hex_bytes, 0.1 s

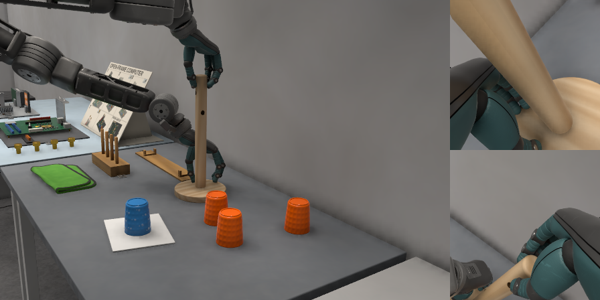R -61 160 1199, -1 100 1, 78 0 63, 21, tips 16 31 124, 21 66 126, 4 67 126, -13 59 121. L -48 429 1237, 4 99 -9, -99 3 -11, 43, tips 14 -18 124, 21 -76 126, 4 -77 125, -13 -76 122. Base. Camera 1262, 1 27 96, 100 -2 0

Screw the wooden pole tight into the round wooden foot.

800800800803818A23EF8800800800800800800800800800800800800800800800800800800795800800800800800800800800800800800800800800800
